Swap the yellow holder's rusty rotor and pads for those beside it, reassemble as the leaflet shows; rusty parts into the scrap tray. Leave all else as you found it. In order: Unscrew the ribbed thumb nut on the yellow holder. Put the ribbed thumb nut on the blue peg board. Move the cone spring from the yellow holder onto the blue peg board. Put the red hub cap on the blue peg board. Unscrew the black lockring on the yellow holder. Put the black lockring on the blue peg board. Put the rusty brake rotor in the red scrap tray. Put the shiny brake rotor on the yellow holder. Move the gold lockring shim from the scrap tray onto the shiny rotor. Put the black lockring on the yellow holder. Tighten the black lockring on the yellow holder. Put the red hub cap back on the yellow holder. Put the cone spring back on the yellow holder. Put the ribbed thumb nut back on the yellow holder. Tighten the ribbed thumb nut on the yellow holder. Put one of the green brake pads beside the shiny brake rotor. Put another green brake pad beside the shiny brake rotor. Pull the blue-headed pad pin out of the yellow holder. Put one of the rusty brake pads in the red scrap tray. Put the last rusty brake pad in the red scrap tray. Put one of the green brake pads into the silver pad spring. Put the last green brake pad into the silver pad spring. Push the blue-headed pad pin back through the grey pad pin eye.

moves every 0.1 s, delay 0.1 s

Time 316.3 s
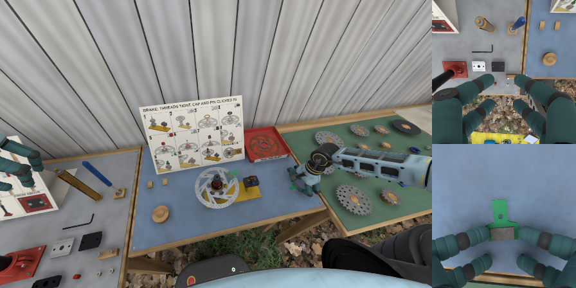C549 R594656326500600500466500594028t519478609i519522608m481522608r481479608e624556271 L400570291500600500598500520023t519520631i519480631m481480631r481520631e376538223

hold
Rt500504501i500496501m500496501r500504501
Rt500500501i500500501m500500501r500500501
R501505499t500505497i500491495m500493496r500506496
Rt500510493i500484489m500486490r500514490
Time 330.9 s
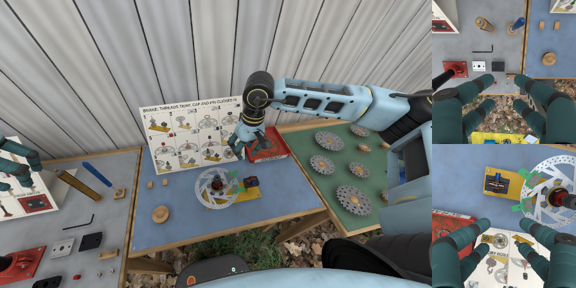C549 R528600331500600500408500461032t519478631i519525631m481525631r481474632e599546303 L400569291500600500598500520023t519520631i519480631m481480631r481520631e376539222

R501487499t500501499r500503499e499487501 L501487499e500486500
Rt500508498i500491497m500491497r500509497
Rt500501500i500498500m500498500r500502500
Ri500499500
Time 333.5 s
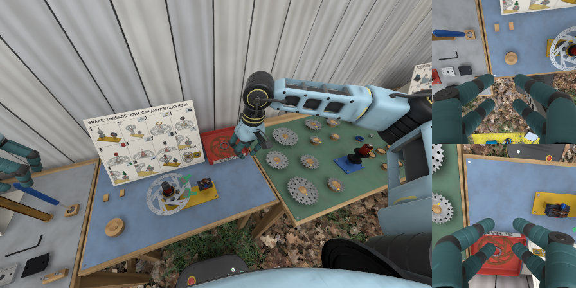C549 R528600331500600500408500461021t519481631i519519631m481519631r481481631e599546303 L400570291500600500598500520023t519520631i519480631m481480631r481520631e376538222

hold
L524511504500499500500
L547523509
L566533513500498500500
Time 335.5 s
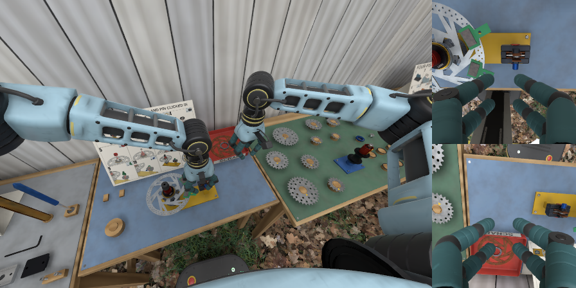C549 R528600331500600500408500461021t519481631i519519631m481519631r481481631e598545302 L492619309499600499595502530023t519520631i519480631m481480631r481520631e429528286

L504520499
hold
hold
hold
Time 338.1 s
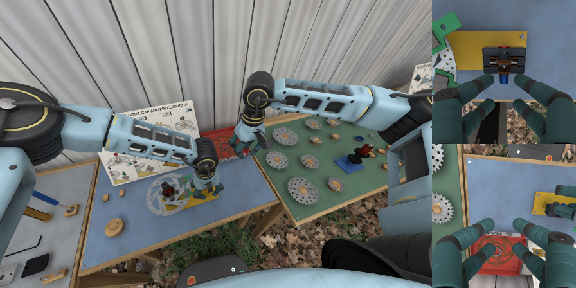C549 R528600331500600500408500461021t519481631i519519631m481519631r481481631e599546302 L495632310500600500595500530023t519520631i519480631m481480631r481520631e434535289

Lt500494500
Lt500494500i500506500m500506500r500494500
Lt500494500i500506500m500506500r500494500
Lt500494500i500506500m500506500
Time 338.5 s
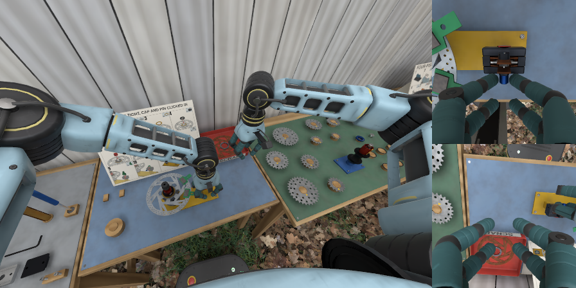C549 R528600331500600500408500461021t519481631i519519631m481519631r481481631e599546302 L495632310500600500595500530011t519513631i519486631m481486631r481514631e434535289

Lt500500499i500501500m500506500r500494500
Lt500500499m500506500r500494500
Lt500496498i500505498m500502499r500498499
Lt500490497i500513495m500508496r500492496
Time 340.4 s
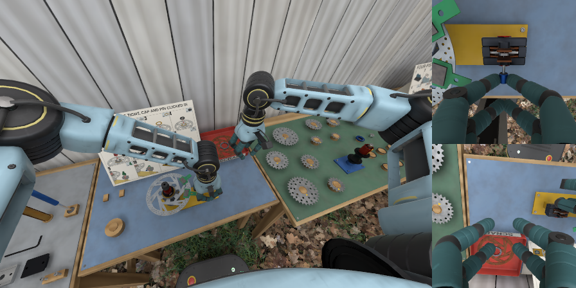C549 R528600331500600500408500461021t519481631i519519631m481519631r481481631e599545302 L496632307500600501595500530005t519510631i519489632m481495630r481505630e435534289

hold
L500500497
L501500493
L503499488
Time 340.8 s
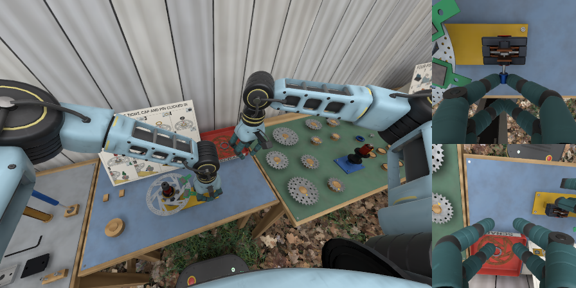C549 R528600331500600500408500461021t519481631i519519631m481519631r481481631e599545302 L496632306500600500595500530005t519510631i519489632m481495630r481505630e435534289

L504498484
L504493483
L503479487
L500462491
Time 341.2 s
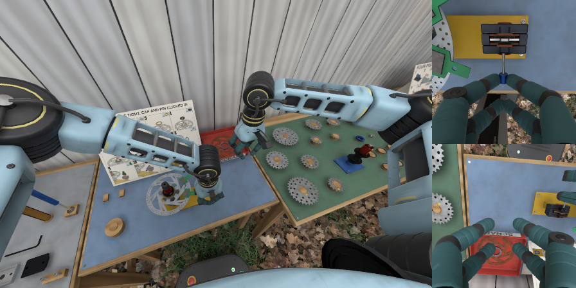C549 R528600331500600500408500461021t519481631i519519631m481519631r481481631e599545302 L497632303500600501595500530005t519509631i519489632m481495630r481505630e436533289

L490448495e479471486
L476443496e467468480
L454455495e452474475
L435473494e440484471
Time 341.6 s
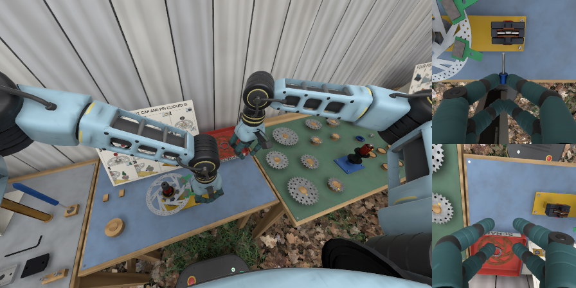C549 R527600331500600500408500461021t519481631i519519631m481519631r481481631e598545302 L495618301500600501595500531005t519509631i519489632m481495630r481505630e430525285

L422489493e433493465
L417496493e432499459
L415499492
L416499491e431521447
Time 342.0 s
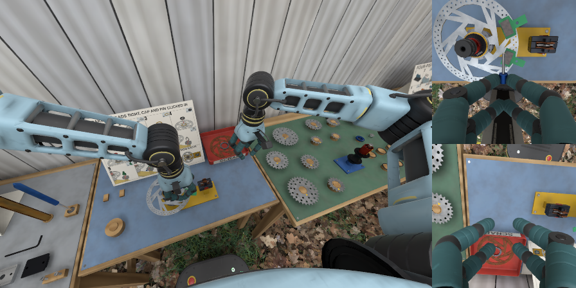C549 R528600331500600500408500461021t519481631i519519631m481519631r481481631e599546302 L473611300501600501595499531005t519509631i519489632m481495630r481505630e410520274

L416500491e432536441
R496501498 L416503491e438547436
R478511494500501500500 L419512492e450549437
R457523489500503500500 L426523492e464547444
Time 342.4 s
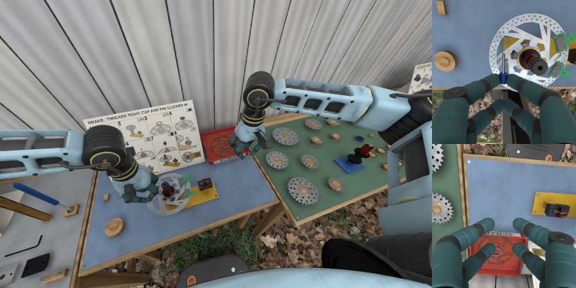C549 R527600331500600500408500461021t519481631i519519631m481519631r481481631e599546303 L447611298501600501595498530005t519509631i519489632m481495630r481505630e387529256

R441532484500504500500 L443539494499499502500e478543463
R433536482500505500500 L461553495
R430537482500505501500 L478562497
R433538482500504501500 L490565498e501528511
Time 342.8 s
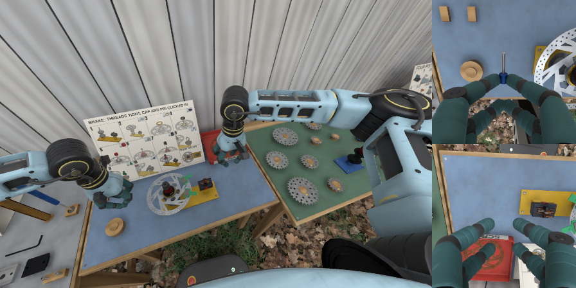C549 R512609328501600500406501465022t519481631i519519631m481519631r481481631e586548310 L428621297501600500595499531005t519509631i519489632m481495630r481505630e378543242

R447541485 L497562498
R465541489501502501500 L499555497
R482531493 L500538497
R493518496
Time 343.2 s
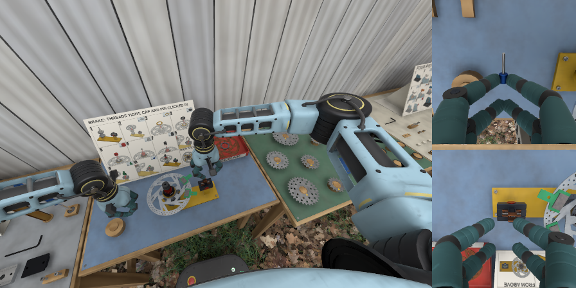C549 R494622323501600499405501468022t519481631i519519631m481519631r481481631e569554315 L425641296500600499595500531005t519509631i519489632m481495630r481505630e379551246

R499507498
L501502499
Lt500485493i500526486
hold
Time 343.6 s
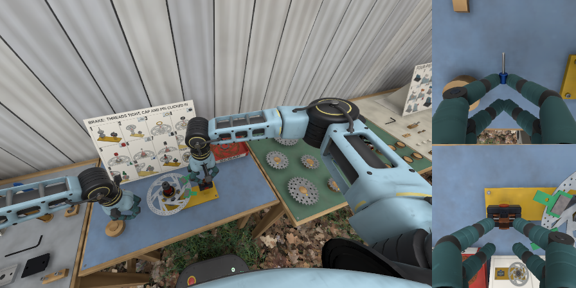C549 R492626322500600500405500469022t519481631i519519631m481519631r481481631e566557315 L425646296500600500595500531005t519509631i519489632m481495630r481505630e379553247

hold
hold
L502499500
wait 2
L502500499
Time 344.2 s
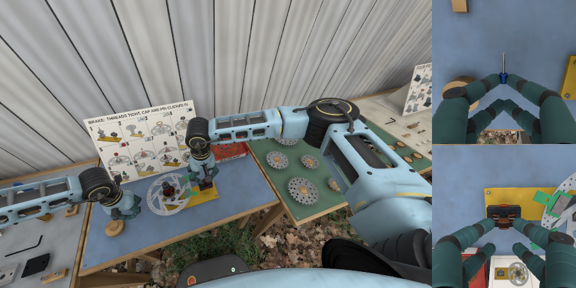C549 R492626322500600500405500469022t519481631i519519631m481519631r481481631e566557315 L425646296500600500595500531005t519510631i519489632m481495630r481505630e380553247

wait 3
R501502499
R501505500
R501507500
R501507500
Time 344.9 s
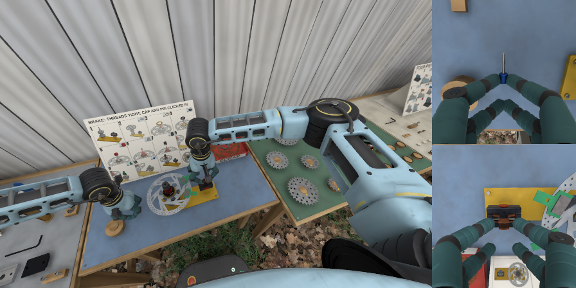C549 R492627322500600500405500469022t519481631i519519631m481519631r481481631e566557315 L425646296500600500595500531005t519510631i519489632m481495630r481505630e380553248

R501506499
R501505499
R501504499
R501502499
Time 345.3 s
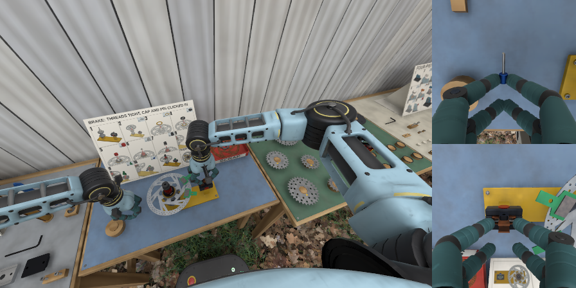C549 R492629322500600500405500469022t519481631i519519631m481519631r481481631e566558315 L425646296500600500595500531005t519510631i519489632m481495630r481505630e380553248

hold
hold
Rt500505500i500495500m500495500r500505500
hold
Rt500505500m500495500r500505500
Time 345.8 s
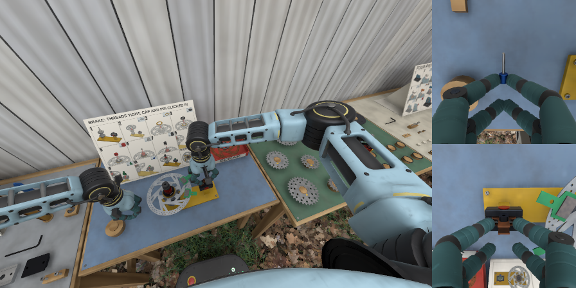C549 R492630322500600500405500469020t519482631i519518631m481519631r481481631e566558315 L425646296500600500595500531005t519510631i519489632m481495630r481505630e380553248

Rt500504498i500495498m500494498r500505498
R501499499t500509496i500488495m500488495r500512495
R501496499i500486495m500487495r500513495
R501491499i500486495m500489496r500511496
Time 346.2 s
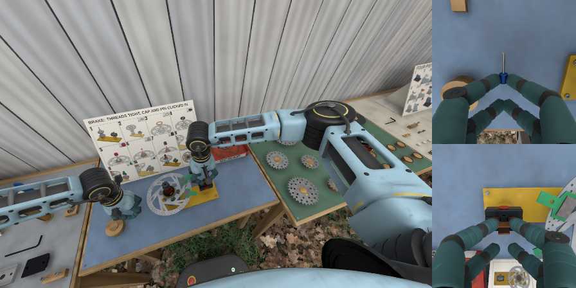C549 R492630322500600500405500469010t519487630i519514630m481511630r481488630e566558315 L425646296500600500595500531005t519510631i519489632m481495630r481505630e380553248

R501483499t500509497i500485494m500493497r500508497
R501475499t500508498i500487495r500506498
R501469499t500507498i500489495m500496498r500504498
R501469499t500505498i500491496m500498499r500501499
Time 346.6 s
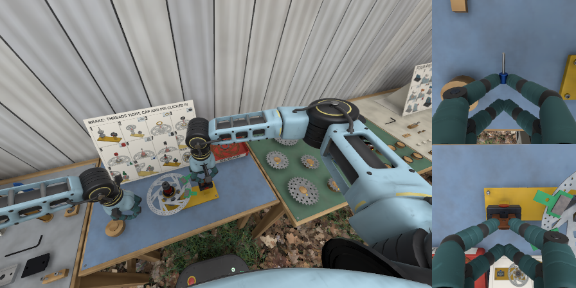C549 R492625322500600500405500469009t519488630i519513631m481506628r481494628e567556315 L425646296500600500595500531005t519510631i519489632m481495630r481505630e380553248

R501477499t500504499i500494498m500501501r500499501
Rt500502499i500496498m500503501r500497501
Ri500497499m500504501r500497501
Rt500501499i500498499m500504501r500497501
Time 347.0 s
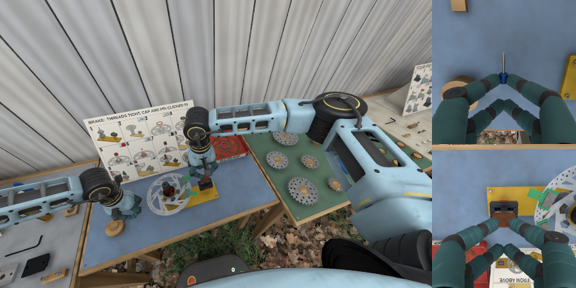C549 R492618322500600500405500469010t519487631i519513631m481507629r481492629e567553315 L425646296500600500595500531005t519510631i519489632m481495630r481505630e380553248

Rt500501500r500497501
Rt500503499i500494498m500499500r500501500
R503498508502500501500t500507498i500489496m500493497r500506497
R506497524505499502500m500492497r500508497
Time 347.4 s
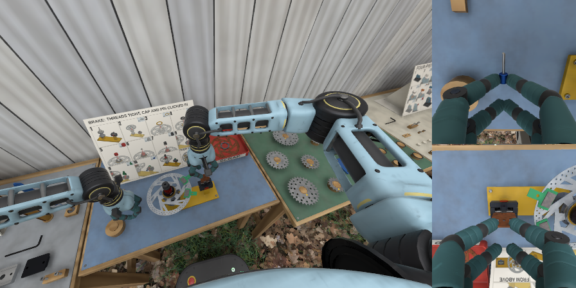C549 R492617322500600500405500469011t519486631i519514631m481510630r481489630e567553315 L425646296500600500595500531005t519510631i519489632m481495630r481505630e380553248

R510501542509498504500m500494498r500506498
R514511556512498505500t500505498i500492497m500499500r500501500
R516521563514497506500t500504499i500494498m500501501r500499501e513505498
R518527568516497506500t500503499i500496499m500502501r500497501
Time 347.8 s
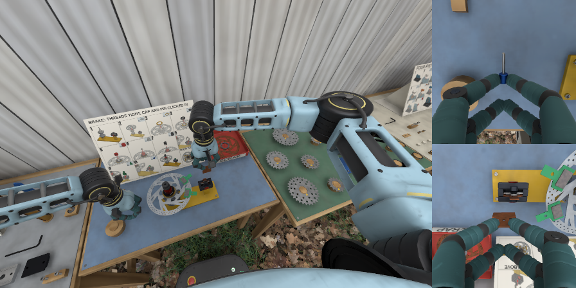C549 R494618333497600507405499467010t519487631i519513630m481507628r481493628e570553315 L425646296500600500595500531005t519510631i519489632m481495630r481505630e380553248

R518530569516497506500t500502500i500497499m500503501r500497501
R518530569517497506500t500501500i500498499m500504501r500497501
R518531569517497506500r500497501
R518531569517497506500m500503501r500497501
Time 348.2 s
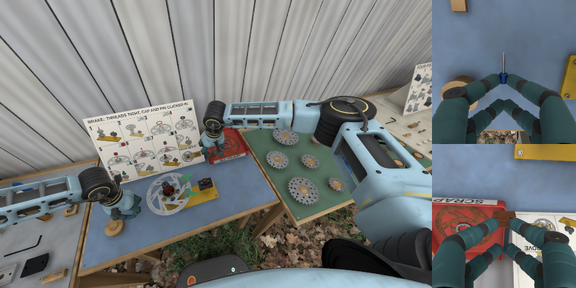C549 R499626356490597523407499464011t519487631i519514631m481509629r481490629e573556314 L425645296500600500595500531005t519510631i519489632m481495630r481505630e380553247

R516534557514497505500i500498500
R511538538510498503500i500499500m500502501
R506536518t500501500
R503527506r500499500 L500499499
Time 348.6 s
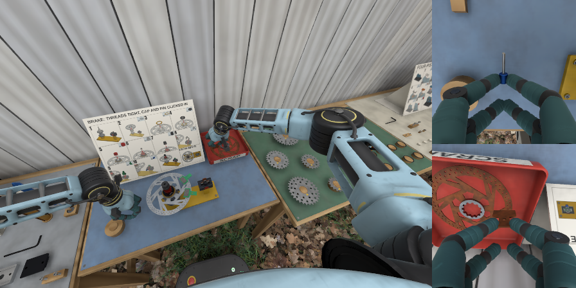C549 R503637375484592536408499461012t519486631i519514631m481512630r481488630e572562313 L425645296500600500595500531005t519510631i519489632m481495630r481505630e379553247

R502517499
R503510495
R504508492
R504508490
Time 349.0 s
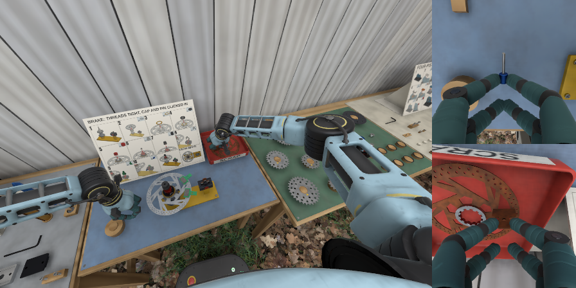C549 R504644376484591538408500461012t519486632i519514631m481512631r481487630e571566313 L425645296500600500595500531005t519510631i519489632m481495630r481505630e380553247

R504509490
R504509491e503501498
R504509493e502501498
R503510494e499502499
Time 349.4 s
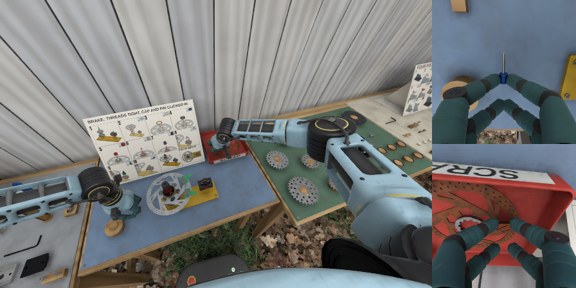C549 R505647374484591539408500461012t519486632i519514631m481512631r481487630e572567312 L425645296500600500595500531005t519510631i519489632m481495630r481505630e379553247

R502509495
R502506496
Rr500499500
hold
